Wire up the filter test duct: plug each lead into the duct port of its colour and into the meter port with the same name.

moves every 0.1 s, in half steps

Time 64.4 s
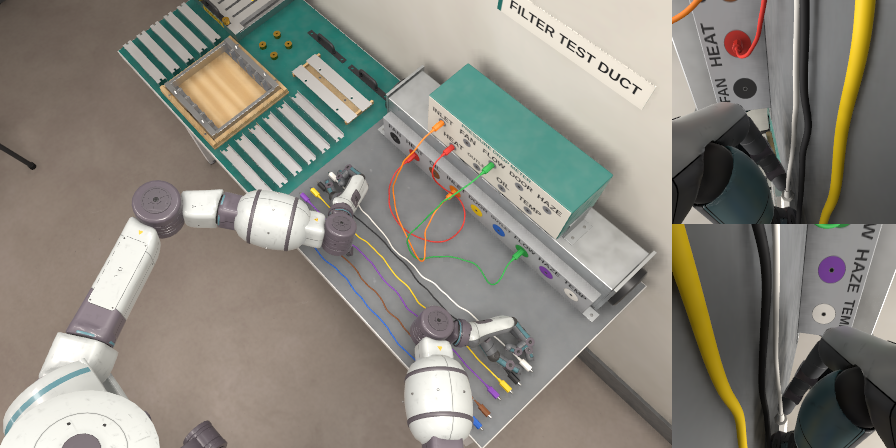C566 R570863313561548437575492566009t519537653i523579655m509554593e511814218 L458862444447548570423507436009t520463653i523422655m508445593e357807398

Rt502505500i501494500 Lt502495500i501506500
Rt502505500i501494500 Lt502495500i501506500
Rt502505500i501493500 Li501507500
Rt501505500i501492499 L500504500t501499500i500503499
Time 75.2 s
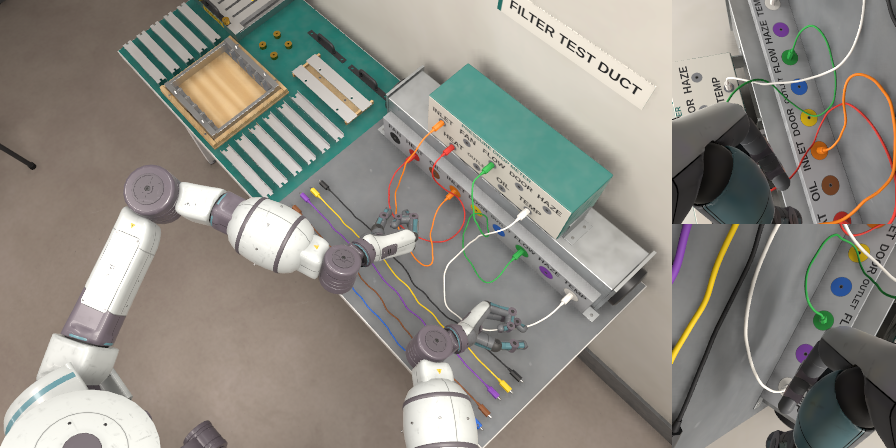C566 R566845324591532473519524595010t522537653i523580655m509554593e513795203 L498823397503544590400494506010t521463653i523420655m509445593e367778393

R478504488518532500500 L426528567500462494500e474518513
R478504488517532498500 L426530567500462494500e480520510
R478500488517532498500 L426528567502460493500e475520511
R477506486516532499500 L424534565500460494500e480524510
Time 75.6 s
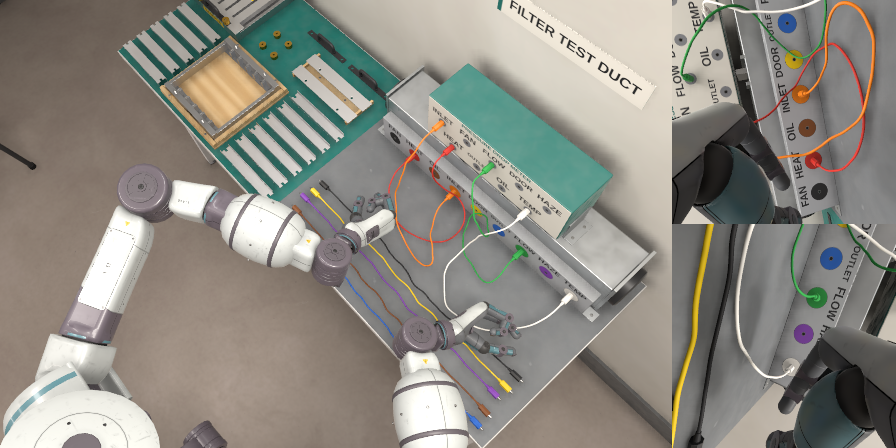C566 R561846320583536458541511591009t522537653i523580655m509554593e513798208 L481829411481544588402500479010t521463653i523420655m509445593e361782396

R482504486516530499500 L427532566500462494500e481522509
R485506486516530499500 L430534566500462494500e483520508
R489510485517532498500 L434544562500462494500
R492514485517530498500 L442552555500464494500
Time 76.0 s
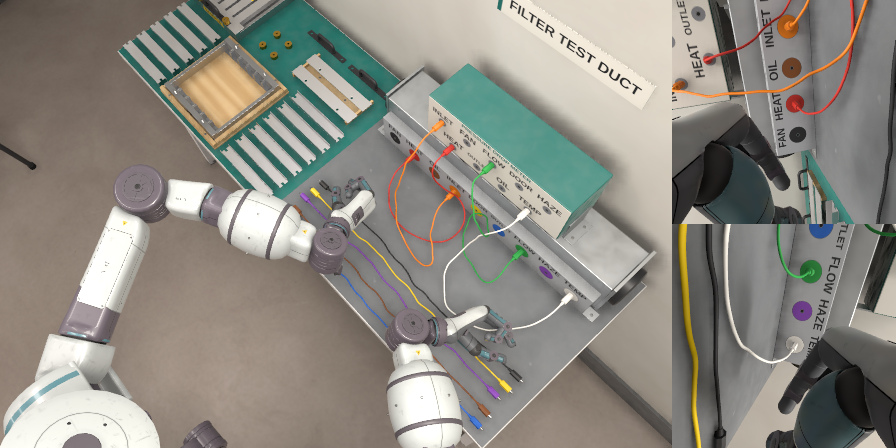C566 R558847317573542446560500580009t522537653i523580655m509554593e512801213 L466836424461546580411505454010t521463653i523420655m509445593e356787398

R498518486514526501500 L455560546500468497500
R507520483511522501500 L469562534500474497500e514530498
R509520486510518499500 L483554520500480497500e516526497
R509518489507514499500 L491542514500486497500e516524497
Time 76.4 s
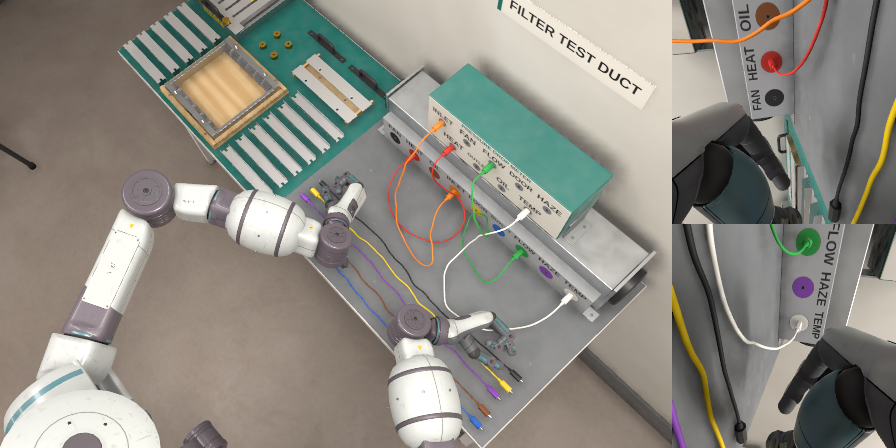C566 R558851314564547439571494570009t522537653i523580655m509554593e512806216 L458847431449548571421507439010t521463653i523420655m509445593e358794398

R506510495504508499500 L495524507
hold
hold
hold
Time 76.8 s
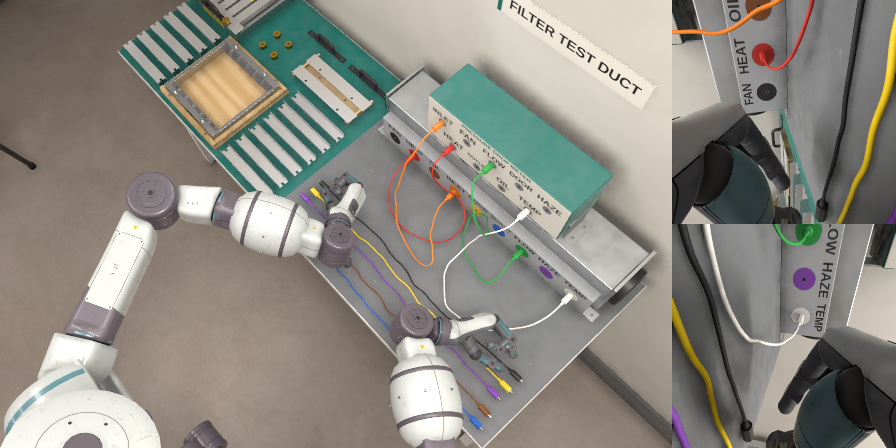C566 R559853313561549438575491566009t522537653i523580655m509554593e512807216 L457851432446548569424507435010t521463653i523420655m509445593e359795398

hold
hold
Le500514500
R500500500 L501500499e496536501
Le489558502
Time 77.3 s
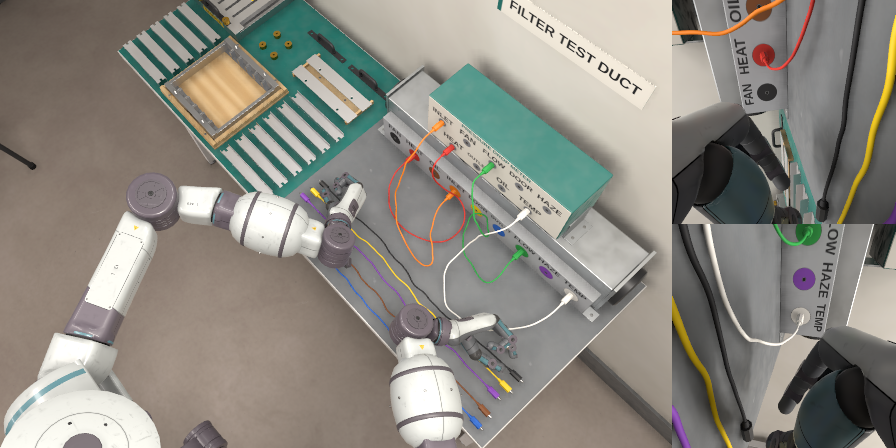C566 R559853313561549438574491566009t522537653i523580655m509554593e512807216 L457851432446548569424507435010t521463653i523420655m509445593e358798398

Le490564501
Le493560498
Le494558497
Le495558494
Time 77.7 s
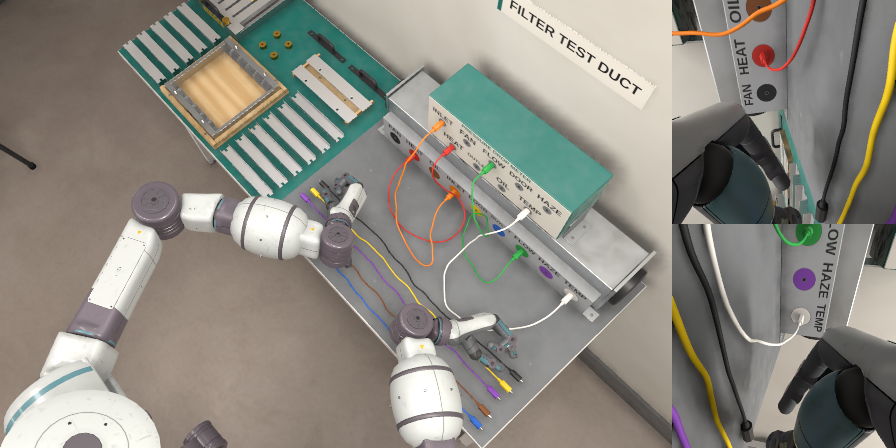C566 R559853313561549438574491566009t522537653i523580655m509554593e512807216 L457851432446549569424507435010t521463653i523420655m509445593e356811398

Le496560493
Le498558491
Le496558490
hold
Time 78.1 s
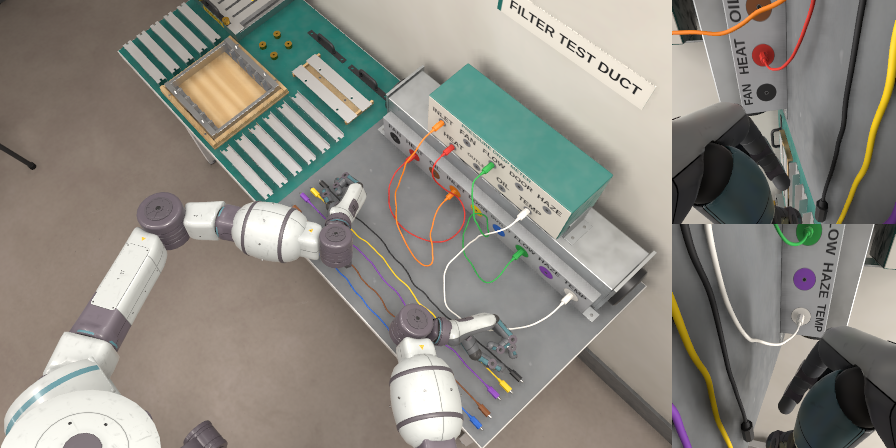C566 R559853313561549438574491566009t522537653i523580655m509554593e512807216 L457851432446549569424507435010t521463653i523420655m509445593e355823396

hold
hold
hold
R500504500 L500504500500498500500
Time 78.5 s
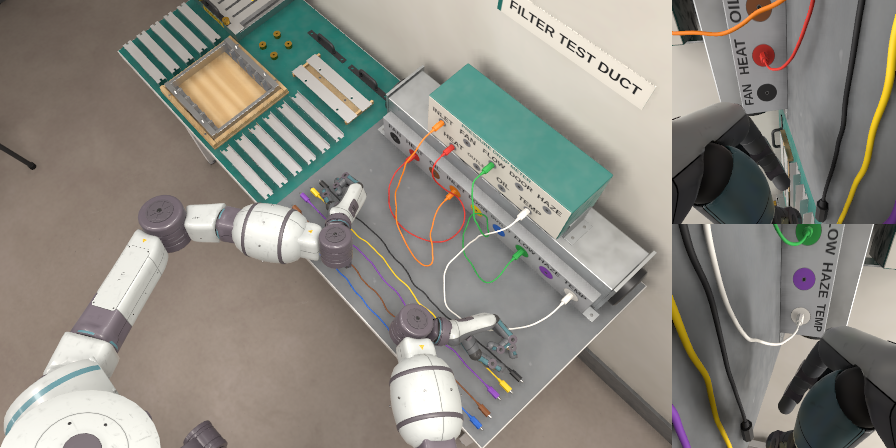C566 R559853313561549438574491566009t522537653i523580655m509554593e512807216 L457851432446548569424507436010t521463653i523420655m509445593e355824396

R501520499500498500500 L499522501500494500500
R503538497500494500500 L498540504503492500500
R506544495 L497546506
R509538492 L494536508
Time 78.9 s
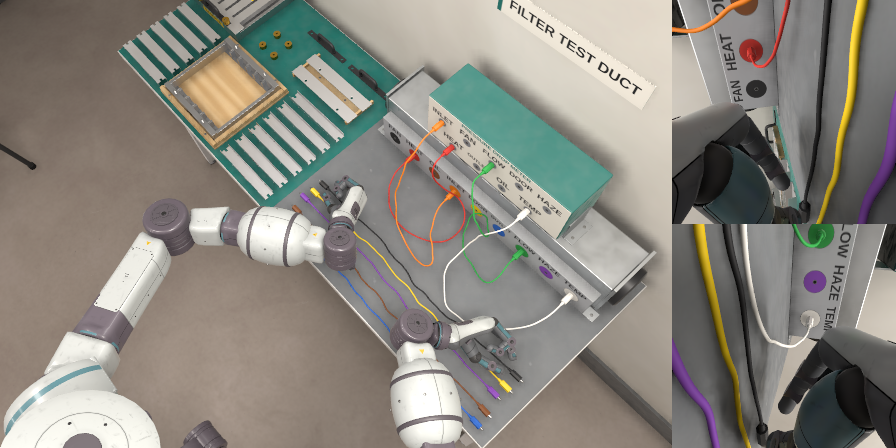C566 R559859312563549439573492568009t522537653i523580655m509554593e512810215 L457858432443547567427508433010t521463653i523420655m509445593e356828395

R512524489e500502494 L487522512
R514512485e501498489 L484514515
R515506484 L485508516
R515508481 L485506516
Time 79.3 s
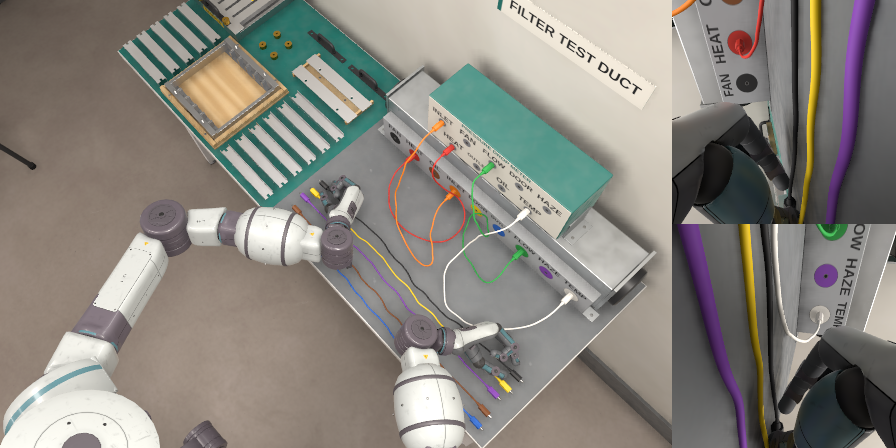C566 R562863310563549439573491568009t522537653i523580655m509554593e512811213 L454861435443547567427508433010t521463653i523420655m509445593e353829395

R515506484 L486504515
R513504488 L488504514
R507504493t501499500 L492504510
Lt502500500
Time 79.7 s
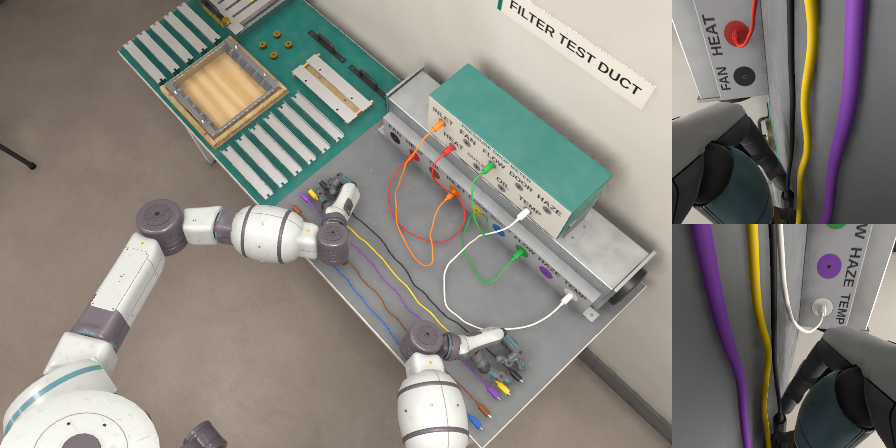C566 R564863307563549439573491568009t520538653i523580655m509554593e512811210 L452862438443547567427508433010t520463653i523420655m509445593e351829396

Rt502499501
Lt503501500
Rt503498501
Lt504501501
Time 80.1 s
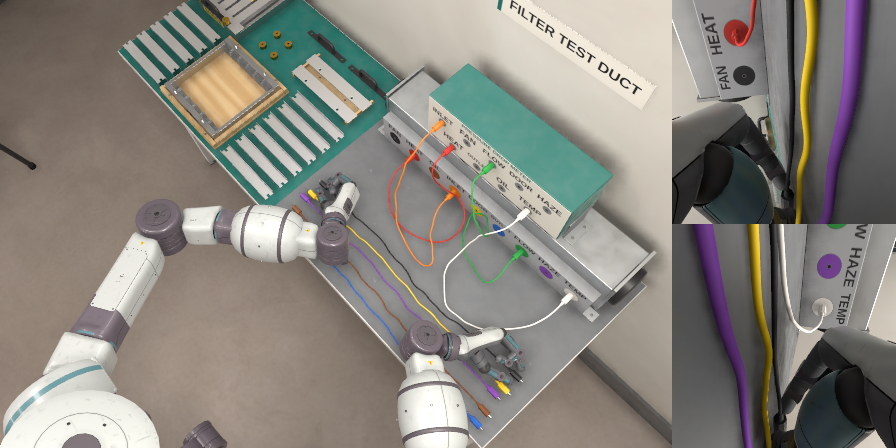C566 R564863307563549439573491568009t520538653i523580655m509554593e512811210 L452862438443547567427508433010t520463653i523420655m509445593e351829396

hold
hold
Rt504497501 Lt505501500
hold
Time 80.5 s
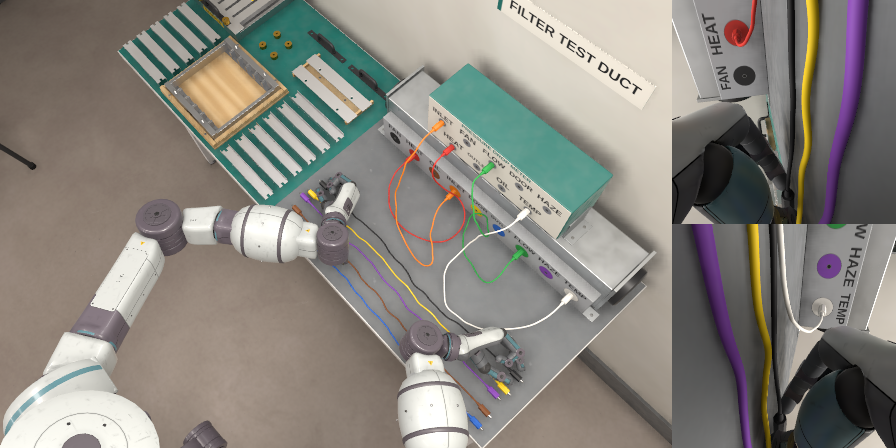C566 R564863307563549439573491568009t520538653i523580655m509554593e512811210 L452862438443547567427508433010t520463653i523420655m509445593e351829396

Rt502503500i500498500 Lt502496500i500505500
Rt501505500i500496500 Li501507499
Rt501505500 Lt501495500i501507499
Rt501505500i500496500 Lt502494500i501506500
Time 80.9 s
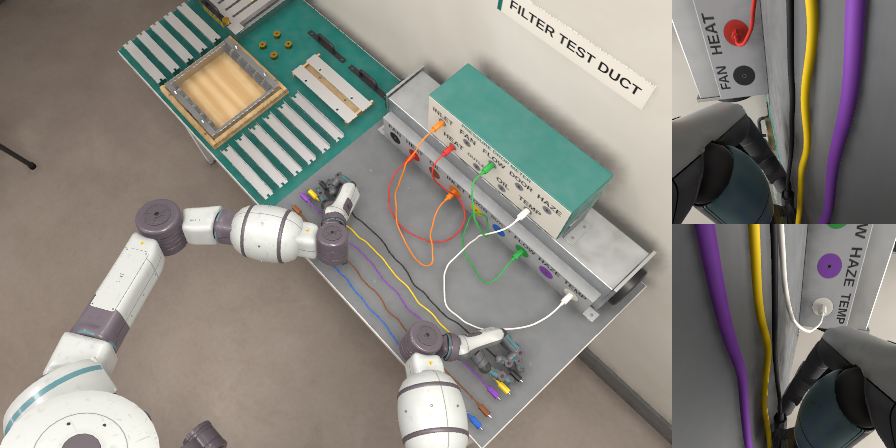C566 R564863307563549439573492568005t520541653i524577655m509554593e512811210 L451862438443547567427508433004t520461653i524426655m509445593e351829396

Rt502505500i501496500
Rt502506500i501496500 Lt502496499i501503499
Rt502502500i500499500 Lt503489496i502510496m500500497
Rt502508497i501492497m500500498 Lt503481493i503518492m500501496
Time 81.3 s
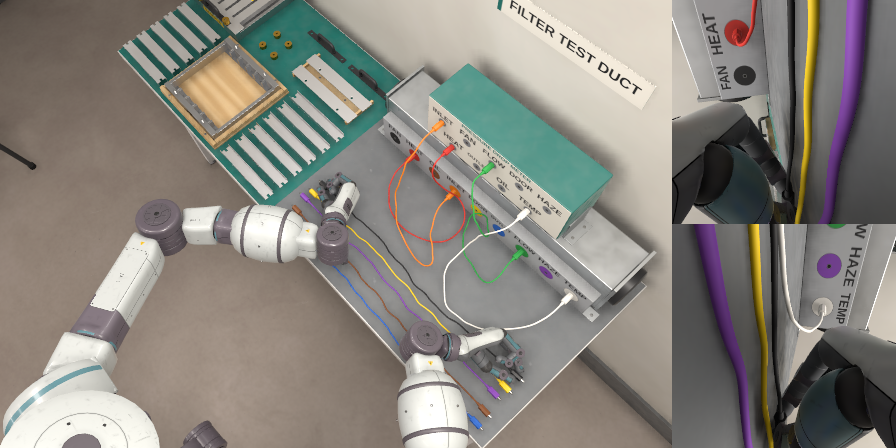C566 R564863307563549439573491568001t520543654i524575655m509554593e512811210 L452862438443547567427508433002t520459653i524427655m509445593e350829396

Rt503516494i503484494m500499496 Lt503480493i504521492m500500496
Rt504521492i504479492 Lm500500496
Rt503520493m500500496 Lm500500496
Rm500500496 Lm500500496
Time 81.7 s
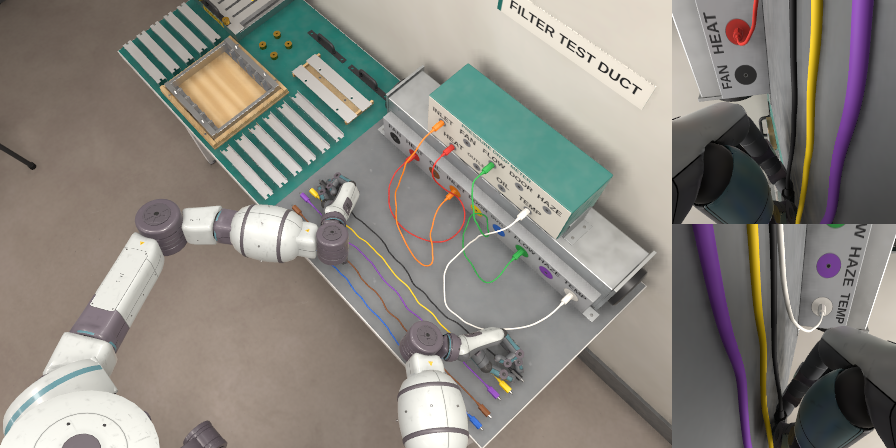C566 R564863307563549439573491568000t520546653i525574655m509553589e512811210 L451861438443547568427509433000t520456652i526428655m509445586e350829396

R501504501499500501500i503480493m500500496 Lm500500496
Rm500500496
Lm500500496
R500504500m500500496
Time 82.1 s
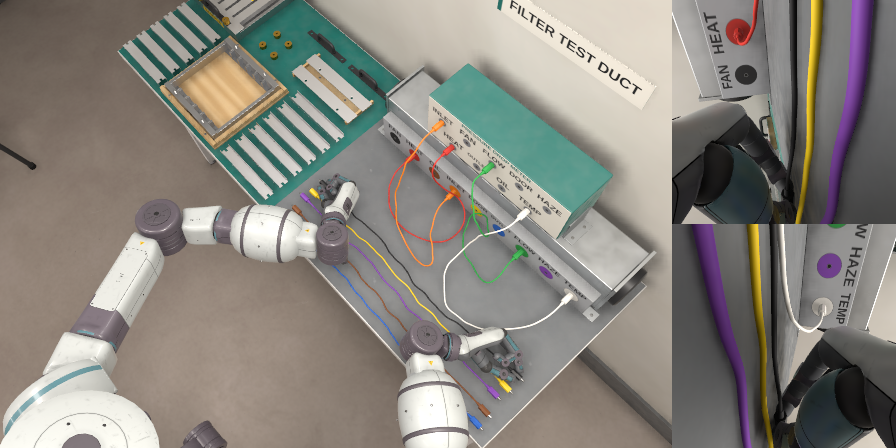C566 R564863307563548439573491568000t520545653i525574655m509554584e512811210 L451861438443547568427509433000t519456652i526428655m509445582e350829396

R499502501 L503504497
R494490505500498500500m500501497 L507494493t505482494m500499498
R489476512499496501500 L511482488497504503500
R482458522497492500500t503516495i502483494m500501498e503476506 L516464482498508504500
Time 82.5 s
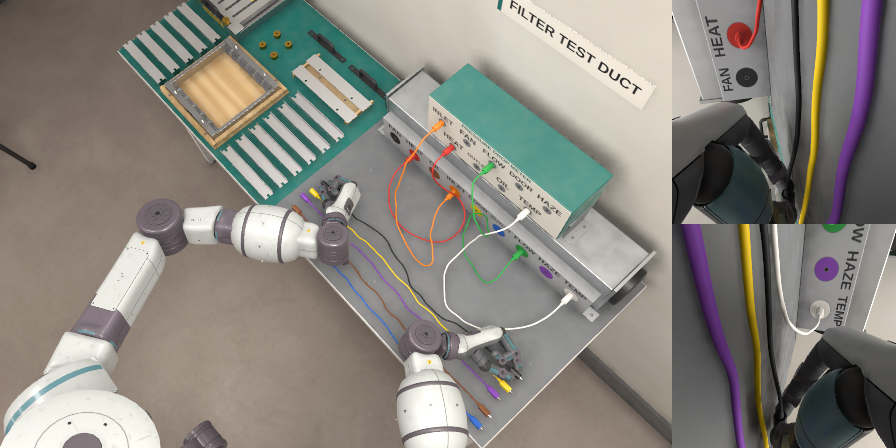C566 R563861308564548440572492569000t520545653i525574655m509555580e512810210 L453860437444547568426507433000t519456652i526428655m509444579e351828396

R473446530497488500500t502510497i501489497m500501498e502468511 L521452481500514506500t505488497i500515495
R462438545497482500500t502508498i501492498e502466511 L525456486500520508500t505493499i499509497
R456436559496476501500e501468516 L527464494501526513500
R451440568493470501500i501491497e499470523 L524478503501530513500
